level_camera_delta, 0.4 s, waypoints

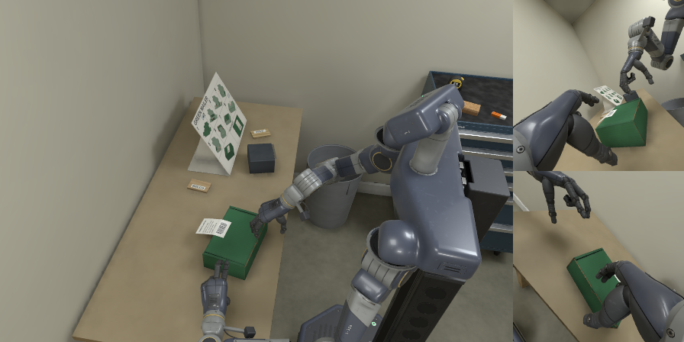R 68 1092 887, 0 100 0, -99 0 -12, 73, tips 15 3 125, 24 91 125, 6 91 126, -9 40 66, -21 39 60. L -70 1102 697, 12 63 77, 12 76 -64, 96, tips 15 12 123, 24 -105 125, 6 -107 126, -10 -40 67, -21 -39 60. Base. Camera 1241, 1 68 74, 100 -2 0

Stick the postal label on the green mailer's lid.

R496502500500500500499t500500500i500500500m500500500r500500500l500500500 L496502500499500500500t500500500i500499500m500500500r500500500l500500500 B575529383
